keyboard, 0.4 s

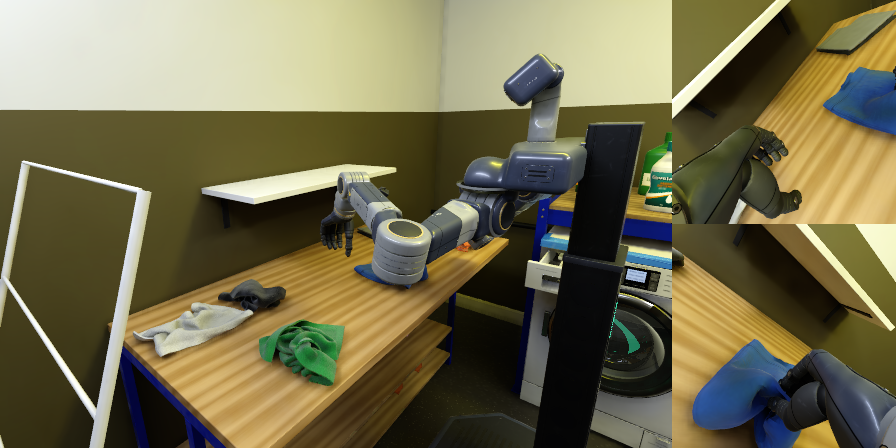R 250 473 1162, -22 94 26, -62 -34 71, 1, tips 23 33 123, 22 52 126, 3 46 125, -11 42 119, -28 49 109. L 11 355 977, 2 100 2, 40 1 -92, 50, tips 15 -14 124, 21 -79 125, 4 -79 125, -12 -80 121, -28 -82 109. Base. Camera 1354, -1 28 96, 100 3 0

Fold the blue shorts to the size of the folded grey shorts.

R> a6 r10 s1 k1 l1 x1 L> x1
